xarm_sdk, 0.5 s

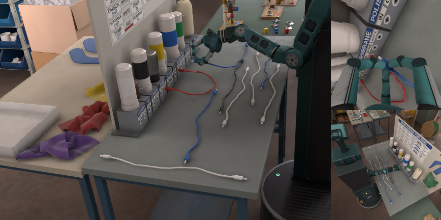R -17 -558 66, 16 -65 -74, 3 76 -65, 10, tips 0 -10 136, 13 7 138, -13 8 138. Base. Camera 1656 18 850, -79 -36 -50, -35 93 -12
arm.set_servo_cartesian([-16.9, -558.1, 65.9, -138.7, 8.2, -175.3])
arm.set_gripper_position(58)
arm.move_thumb(0.0, -9.9, 135.6)
arm.move_index(12.8, 7.4, 138.4)
arm.move_middle(-13.3, 7.7, 138.5)
base.move(0.0, 0.0, 0.0)

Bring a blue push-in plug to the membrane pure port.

arm.set_servo_cartesian([-2.3, -580.6, 45.0, -136.8, 27.8, -178.9])
arm.set_gripper_position(0)
arm.move_thumb(0.0, -9.8, 135.7)
arm.move_index(9.1, 4.7, 135.8)
arm.move_middle(-10.1, 5.6, 136.1)
